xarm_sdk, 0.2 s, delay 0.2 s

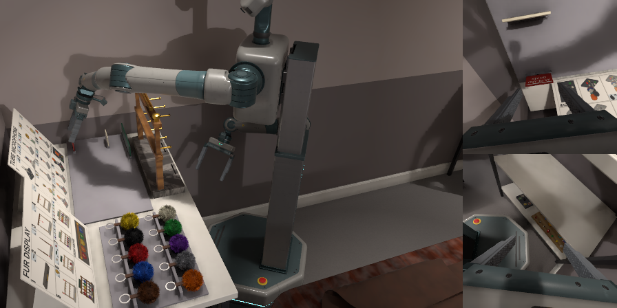R 261 -66 641, 24 55 -80, 96 -22 14, 128. L 852 133 868, 35 24 -91, -57 82 0, 96. Base. Camera -171 1527 1828, 17 -82 -54, -97 -23 5
right.set_servo_cartesian([260.6, -65.9, 641.3, 170.1, -35.5, 82.8])
right.set_gripper_position(850)
left.set_servo_cartesian([851.7, 133.0, 868.4, 179.9, 24.9, -145.4])
left.set_gripper_position(639)
base.move(0.0, 0.0, 0.0)

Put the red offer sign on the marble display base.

right.set_servo_cartesian([260.5, -65.9, 641.3, 170.1, -35.5, 82.8])
left.set_servo_cartesian([852.3, 132.8, 846.0, 180.0, 25.3, -144.7])
base.move(-0.1, 0.0, 0.0)
